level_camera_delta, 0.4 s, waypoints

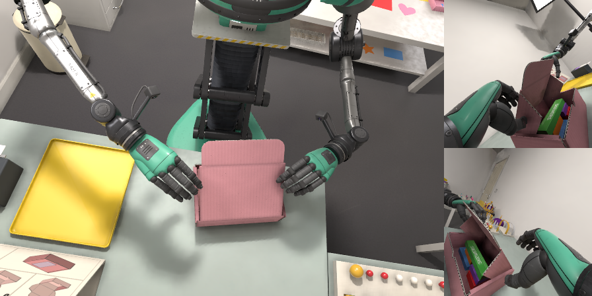R -20 602 201, 54 80 -28, 54 -58 -61, 70, tips 15 4 125, 21 89 125, 4 89 126, -12 90 121, -28 91 109. L 224 637 217, -70 59 -41, 45 80 39, 31, tips 15 -24 124, 21 -70 126, 4 -70 125, -12 -70 121, -28 -72 109. Base. Camera 1524, 9 90 42, 99 -10 0

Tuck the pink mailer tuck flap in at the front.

R506487502511511511500t500500500i500500500m500500500r500500500l500501500 L500500500500500500499t500500500i500502500m500500500r500500500l500500500 B500500500
